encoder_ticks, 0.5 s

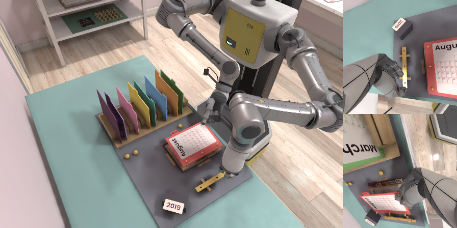R joints 109 12 -90 94 -121 69 87, 566 213 62, 89 42 -18, -11 -18 -98, 0, tips 18 45 133, 18 57 135, 7 48 68, -11 47 60. L joints 65 69 -46 92 86 -104 61, 634 402 94, -51 -23 -83, -75 -36 56, 32, tips 15 -27 134, 25 -75 135, 7 -75 135, -11 -44 71. Torso joints 520. Base. Camera 1092 633 853, -43 -51 -75, -77 64 1
3287,2184,1024,3121,676,2833,3043,0,18,45,133,18,57,135,7,48,68,-11,47,60,2790,2828,1529,3098,3027,870,2742,32,15,-27,134,25,-75,135,7,-75,135,-11,-44,71,520,0,0,2048

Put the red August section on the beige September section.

3294,2172,1020,3097,709,2847,3003,0,23,84,110,27,15,107,7,48,68,-11,46,60,2790,2828,1529,3098,3027,870,2742,32,14,-26,134,25,-75,135,7,-75,135,-11,-44,71,521,0,0,2048
